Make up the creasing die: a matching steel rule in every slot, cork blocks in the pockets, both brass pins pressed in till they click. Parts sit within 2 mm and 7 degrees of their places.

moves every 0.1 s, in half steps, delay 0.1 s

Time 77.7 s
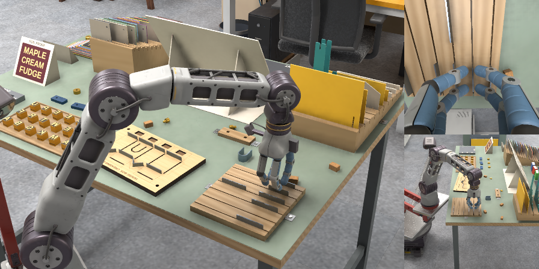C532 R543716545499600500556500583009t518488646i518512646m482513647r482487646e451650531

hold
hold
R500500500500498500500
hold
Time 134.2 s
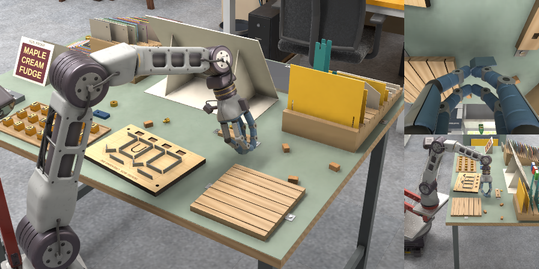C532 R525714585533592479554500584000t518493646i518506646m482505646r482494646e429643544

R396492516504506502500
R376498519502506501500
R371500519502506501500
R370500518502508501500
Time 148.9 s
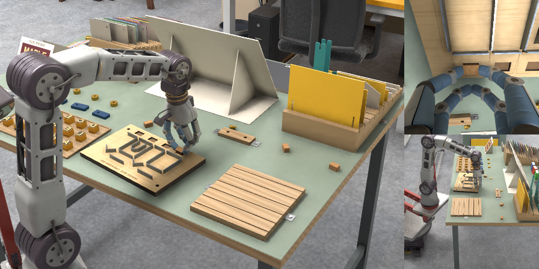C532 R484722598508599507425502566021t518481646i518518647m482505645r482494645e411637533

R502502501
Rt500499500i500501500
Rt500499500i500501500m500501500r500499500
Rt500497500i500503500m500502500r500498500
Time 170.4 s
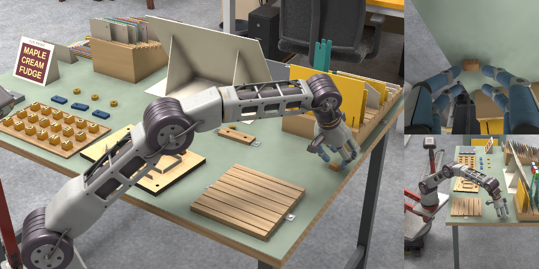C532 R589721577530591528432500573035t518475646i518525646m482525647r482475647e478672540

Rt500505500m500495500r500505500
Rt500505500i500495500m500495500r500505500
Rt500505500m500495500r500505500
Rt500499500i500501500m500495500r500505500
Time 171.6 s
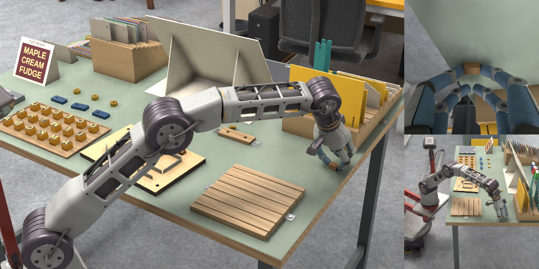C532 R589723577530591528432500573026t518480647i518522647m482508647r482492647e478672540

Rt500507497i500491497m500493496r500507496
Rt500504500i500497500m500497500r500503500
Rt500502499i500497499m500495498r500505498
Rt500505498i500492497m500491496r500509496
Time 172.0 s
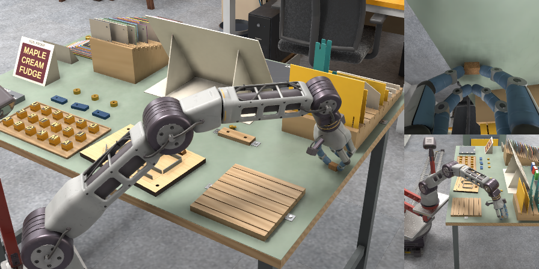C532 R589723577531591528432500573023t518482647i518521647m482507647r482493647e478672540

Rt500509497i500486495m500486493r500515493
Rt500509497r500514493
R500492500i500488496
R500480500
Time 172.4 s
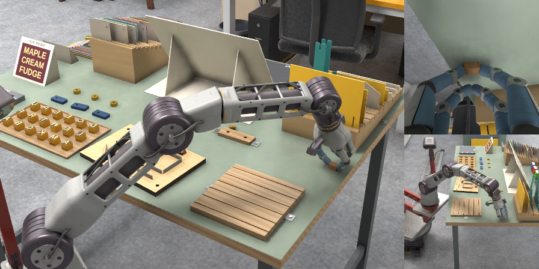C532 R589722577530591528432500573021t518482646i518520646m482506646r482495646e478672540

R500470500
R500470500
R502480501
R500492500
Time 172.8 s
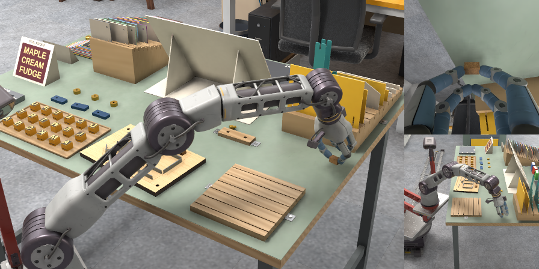C532 R589717577531591528432500573021t518482646i518520646m482506646r482495646e478673540

hold
hold
R485488508499500502500
R460476515
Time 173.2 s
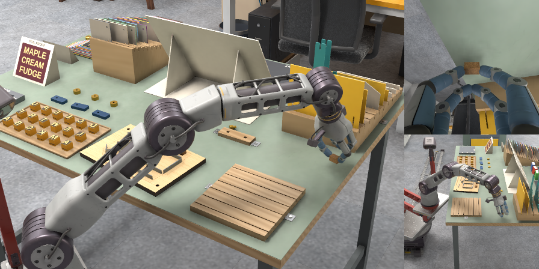C532 R589716577530591528432500573021t518482646i518520646m482506646r482495646e478673540

R423478529499500502500
R392492539498500504500
R372498547496500503500
R366500545496500503500
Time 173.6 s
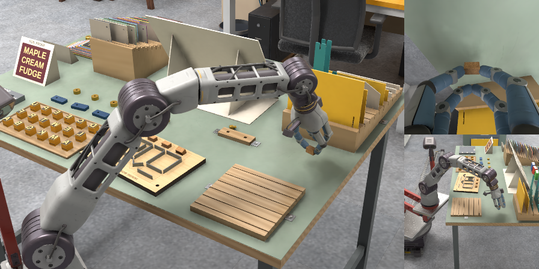C532 R570713584529592527432500573021t518482646i518520646m482506646r482495646e465660541

R365498547
R366500545498498504500
R366500545
R367500548497498501500
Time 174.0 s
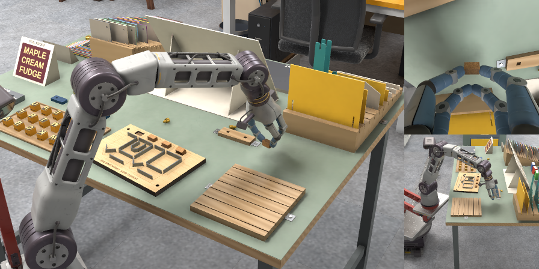C532 R541713593528593526432501573021t518482646i518520646m482506646r482495646e441646540

R367498548
R368500546499496502500
R366500545500496500500
R368500546500496500500
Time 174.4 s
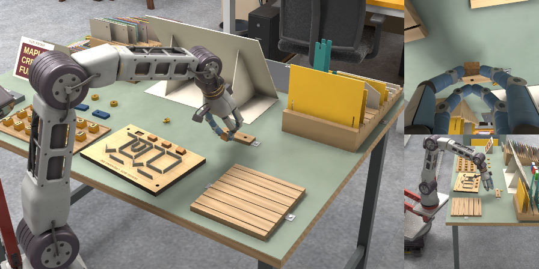C532 R513713603528593525430502572021t518482646i518520646m482506646r482495646e420639536

R367498548500496500500
R367500548502494501500
R368498546503494499500
R368500546503494499500
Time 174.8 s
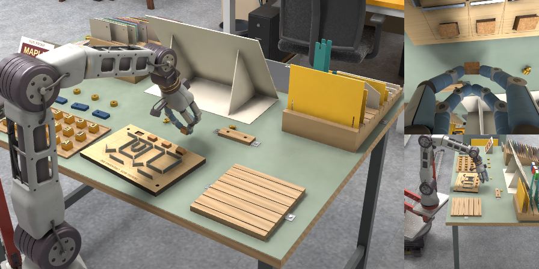C532 R484713613528592527428502570021t518482646i518520646m482506646r482495646e406637529

R370500546504494500500
R379502543504492500500
R409512533
R446520520502496501500
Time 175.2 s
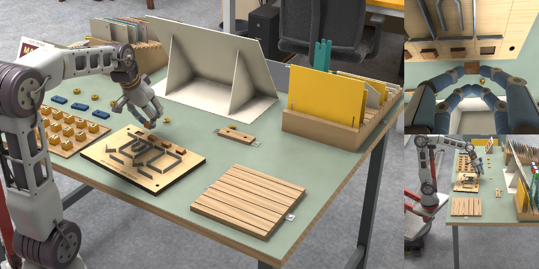C532 R457713622529591530425502566021t518482646i518520646m482506646r482495646e399637521

R475516509
hold
hold
hold
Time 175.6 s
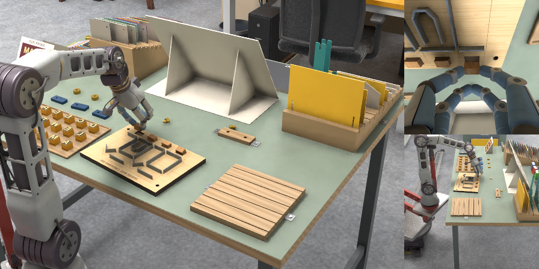C532 R452716624528591531425501566021t518482646i518520646m482506646r482495646e399637520

R502504501
R502508501
R500510500499502502500
R500512500
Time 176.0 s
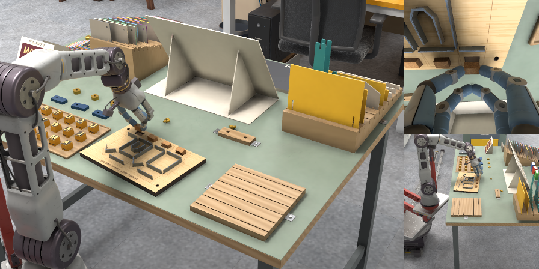C532 R452717624528591531425501566021t518482646i518520646m482506646r482495646e399637521

R500512500
R500512500
R500512500
R500510500
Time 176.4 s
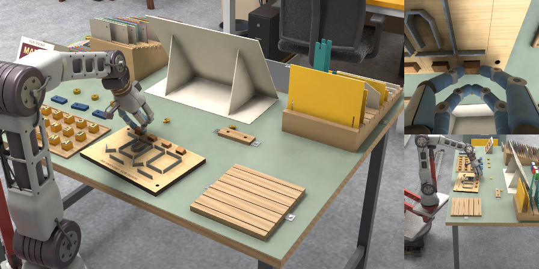C532 R452719624527591530425501566021t518482646i518520646m482506646r482495646e399636522

hold
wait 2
Rt500505498i500493498m500492497r500507497
R500502500t500501500i500499500m500499500r500501500
Rt500499500i500501500m500501500r500499500
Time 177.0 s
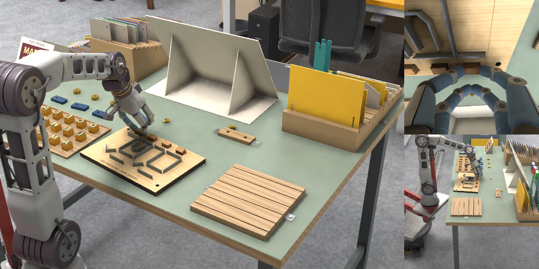C532 R452720624527591530425501566022t518482646i518520646m482506646r482495646e399636522

hold
Rt500499500i500501500m500501500r500499500
Rt500499500i500501500
Rt500495500i500505500m500504500r500496500
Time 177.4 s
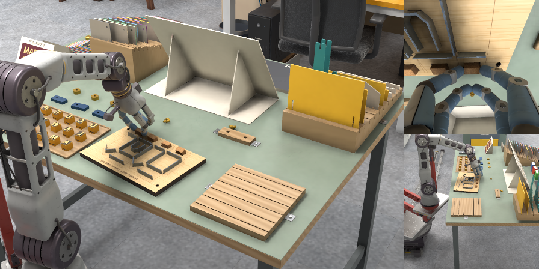C532 R452720624527591530425501566025t518481647i518521646m482508647r482493647e400636522

R500498500t500492500i500510500m500511500r500489500
R500492500t500492500i500512501m500515500r500485500
R500486500t500496500i500507501m500515500r500485500
R500480500i500502500
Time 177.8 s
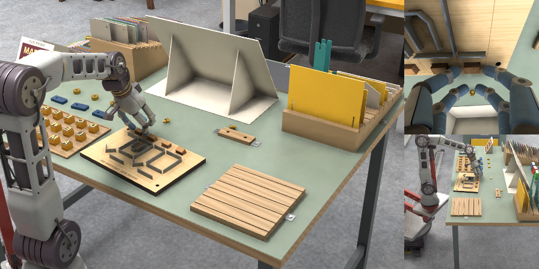C532 R452720624527591530425501566040t518473647i518529646m482516647r482485647e399636522

R503476499t500502500i500498500
R514480487i500497500
R532488467502498501500t500502500i500497500
R562494436503498499500i500497500
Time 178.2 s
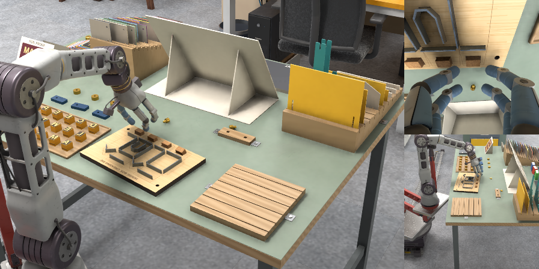C532 R453716623527591530425500566041t518474647i518530647m482525647r482475647e399637520

R587498411504498497500i500497500
R599500397506498494500i500497500
R596502400507500492500
R573500424505500491500i500498500
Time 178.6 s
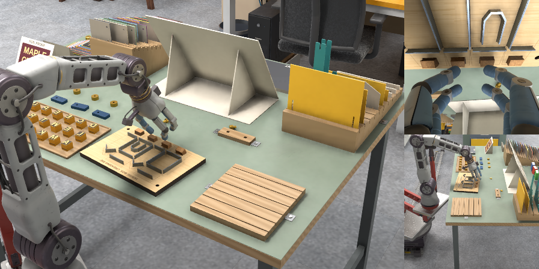C532 R470715606528590534424499565037t518474647i518527647m482526647r482475647e393637515

R546500452
R521500477500502496500
hold
hold
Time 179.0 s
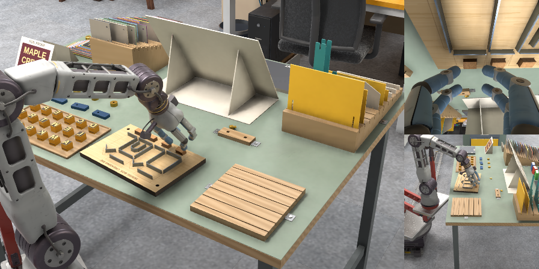C532 R481715595532588536424501565035t518474647i518525647m482526647r482475647e390637515

hold
R505506507489504508500
R509512512479506514500
R510520510483506511500
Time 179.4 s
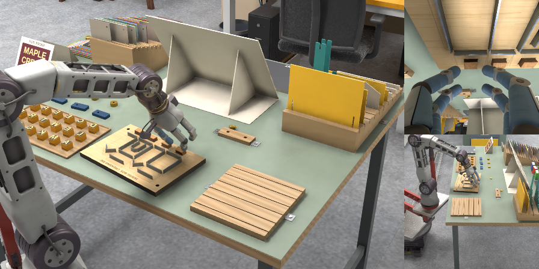C532 R482715595531589533425502566035t518474647i518525647m482526647r482475647e392637516

R506520506t500502500i500498500m500498500r500502500
R504518502t500505500i500495500m500494500r500505500
R502512501t500505500
R502506501t500505500i500495500m500494500r500505500
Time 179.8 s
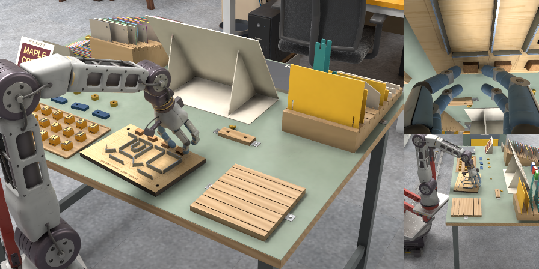C532 R483719596527593525426503568032t518476647i518524647m482524647r482476647e397637521

Rt500505500i500495500m500494500r500506500
Rt500505500i500495500m500494500
Rt500499500i500500499m500494500r500506500
Rm500494500r500506500
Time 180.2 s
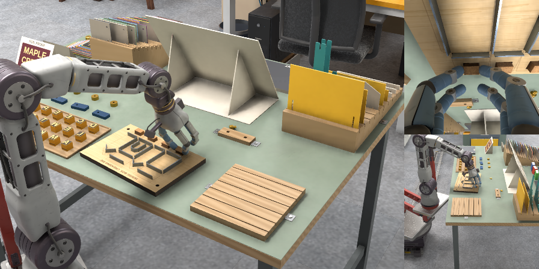C532 R483720597528593526426503568023t518481647i518520647m482517647r482482647e398637521

Rm500494500r500506500
Rt500501500m500494500r500506500
Ri500501501m500494500r500506500
Rm500494500r500506500
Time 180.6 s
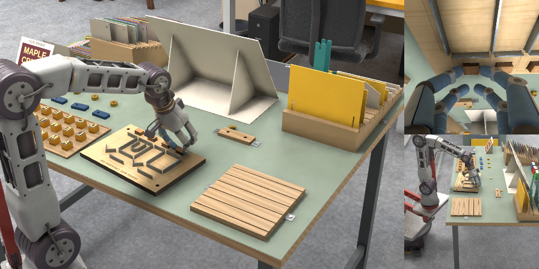C532 R483720597528593526426503568025t518479647i518520646m482510647r482489647e398637521

Rt500502499m500497499r500503499
Rt500505498i500495498m500495497r500505497
Rt500508497i500489497m500490495r500509495
Rt500510496i500486495m500487493r500512493
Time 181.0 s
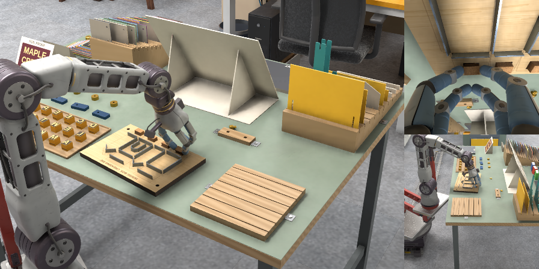C532 R483720597528593526426503568024t518481647i518521647m482506647r482493647e398637521

R500498500t500509497m500488494r500512494
R498490499t500509497
R497480496
R496472498
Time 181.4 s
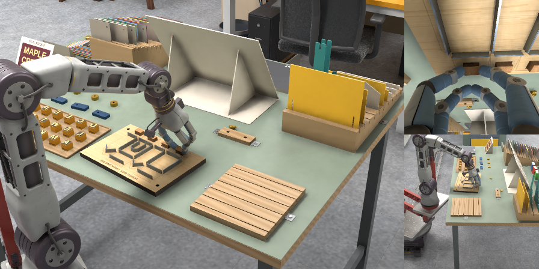C532 R483719596527593526426503568021t518482646i518519646m482505646r482494645e397637521

R498468499
R500478500
hold
hold
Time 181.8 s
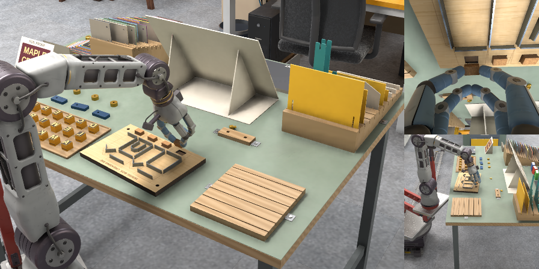C532 R483714596528593526426503568021t518482646i518519646m482505646r482494645e396637519

hold
R504496502490500510500
R507496504480502521500
R508510507474504527500
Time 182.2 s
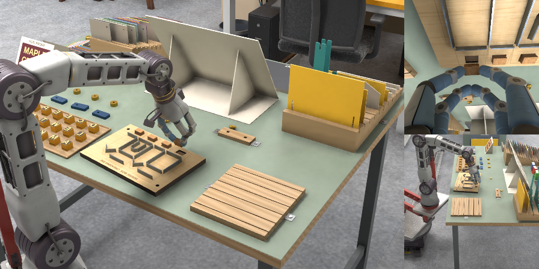C532 R483713596523595521426503568021t518482646i518519646m482505646r482494645e397637521

R506524506475506525500
R504520505483504514500
hold
R500500500499500502500
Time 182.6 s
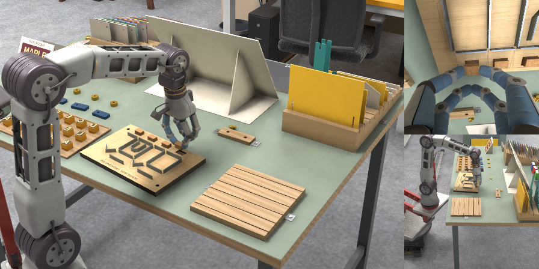C532 R484716597510599506428503569021t518482646i518519646m482505646r482494645e409637531

hold
R500500500
hold
R500500500
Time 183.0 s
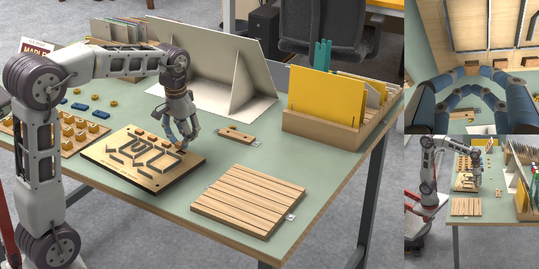C532 R484716597509599506428503569021t518482646i518519646m482505646r482494645e409637531

R502504501498498504500
R504510502496498507500
R505512503496498511500
R503512504496496511500
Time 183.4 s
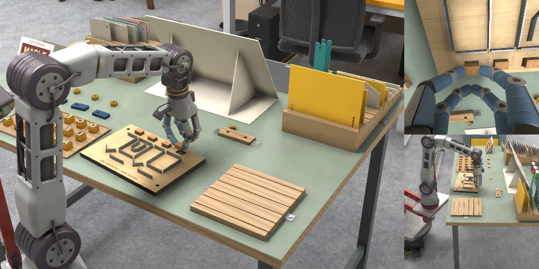C532 R484718597506600504427501569021t518482646i518519646m482505646r482494645e411637533

R503512504495496509500
R502510501497498505500
R500512500
R500512500
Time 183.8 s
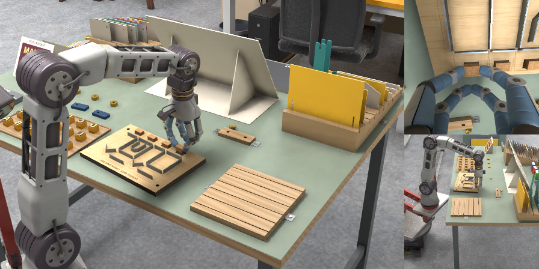C532 R485720597500600502426499567021t518482646i518519646m482505646r482494645e415638536

R500512500
R500508500
hold
hold
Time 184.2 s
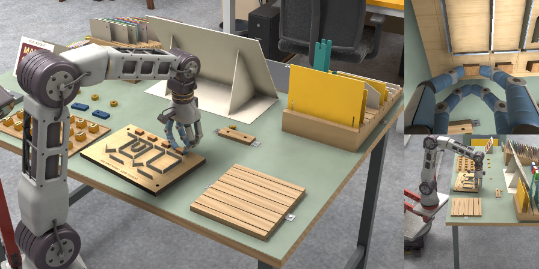C532 R484722597500600502426499567021t518482646i518519646m482505646r482494645e415638536

R500502500t500507498i500491497m500491496r500509496
Rt500502499i500497499m500497499r500503499
Rt500499500i500501500m500501500r500499500
hold
Rt500499500i500501500m500501500r500499500
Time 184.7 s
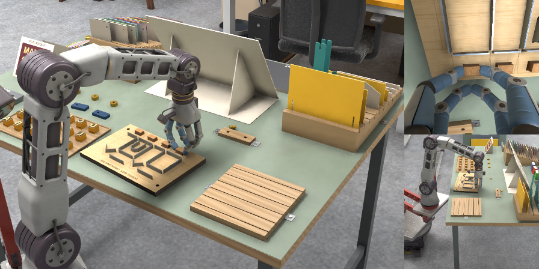C532 R484722597500600502426499567023t518481646i518520646m482506646r482493646e415638536

Rt500499500i500501500
Rt500497500i500503500m500503500r500497500
R500498500t500493500i500506500m500509500r500491500
R500494500t500492500i500508500m500514500r500485500
R500486500i500505500m500516500r500485500
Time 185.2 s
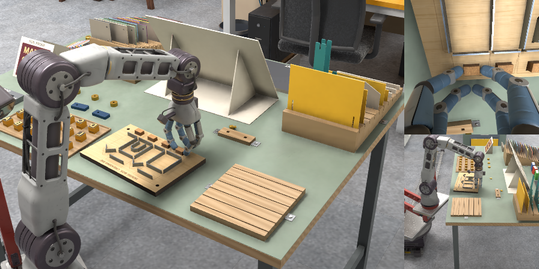C532 R484722597500600502426499567030t518478646i518524646m482509646r482490646e415638536

R500480500t500498500i500502500
R502476501500502500500t500502500i500498500m500501500r500501500
R499480506500512500500t500504500i500495500r500503500
R497486514500528500500t500504500
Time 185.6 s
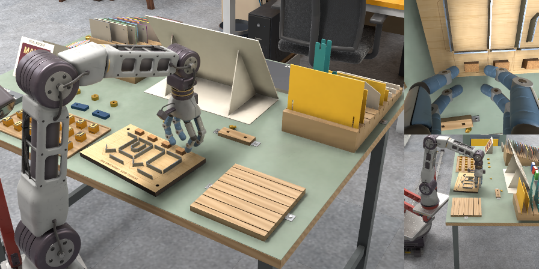C532 R485718597500600502426499567040t518472646i518528646m482523646r482476646e415638536

R495492527499552502500t500504500i500495500r500502500
R492498539499574502500t500504500i500495500
R490500547499588502500t500502500i500499500m500501500r500499500
R488502548499592502500t500503499i500495499m500495499r500505499
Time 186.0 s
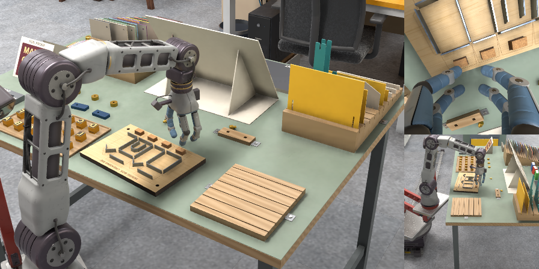C532 R483716603500600502455498589029t518478646i518522646m482520646r482480646e416639538

R489500549500594500500t500501500i500499500m500500501r500500501
R489500549500594500500i500498500m500499500r500501500
R489500549500594500500t500504500i500494499m500495499r500505499
R488500548499594502500t500501500i500499500m500501500r500499500
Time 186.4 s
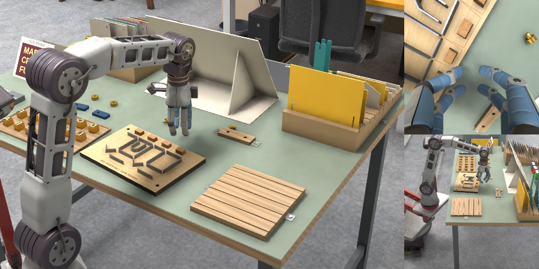C532 R481716613500600501522499598025t518480646i518520646m482518646r482481646e418640543

R490500547499594502500t500502499i500496499m500496499r500504499
R489502549500594500500t500499501i500503501m500504501r500497501
R489502549500594500500t500499501i500502501m500503501
R488500548500592500500
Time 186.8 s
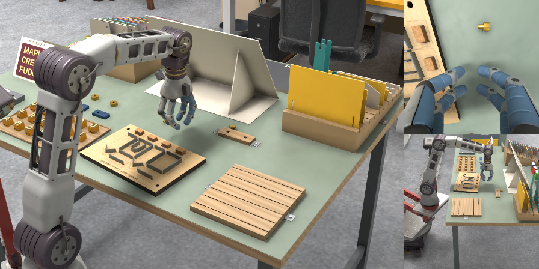C532 R478717624500600500579500561019t518482646i518517646m482516646r482483646e421642550

R489500546500592500500
R490500547498594499500
R489502549498594499500
R489500549500594500500
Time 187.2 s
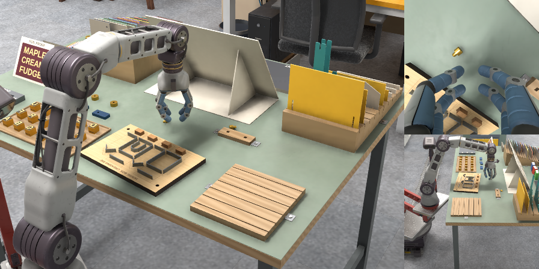C532 R476717634500600500600500497023t518481647i518519647m482519647r482481646e423645557

R489500546500592500500
R489506544500586500500
R493518533500564500500
R496528520500540500500
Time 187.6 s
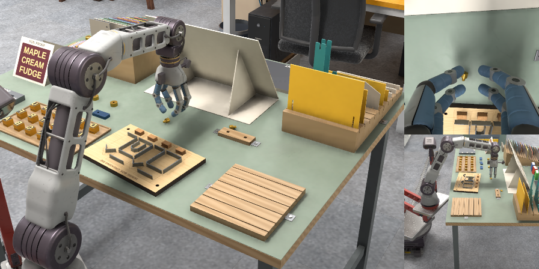C532 R473717644499600500577500436023t518481647i518519647m482519647r482481646e425648564

R498520508501518498500
R499508502
R500500500500500500500
hold
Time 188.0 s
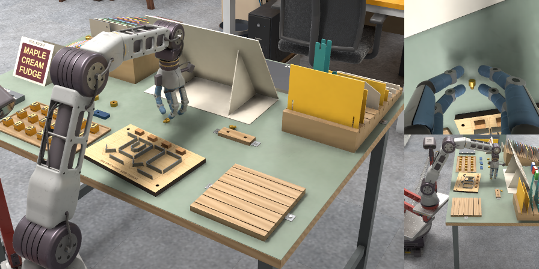C532 R473721646500600500564500423023t518481647i518519647m482519647r482481646e425649566

hold
hold
R501510498
R501518498
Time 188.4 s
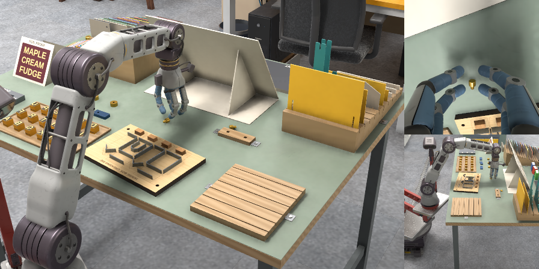C532 R473721647499600500564500423023t518481647i518519647m482519647r482481646e426649566

R501522498
R500518500501500498500
R500514500
R500510500t500502500i500498500m500498500r500501500
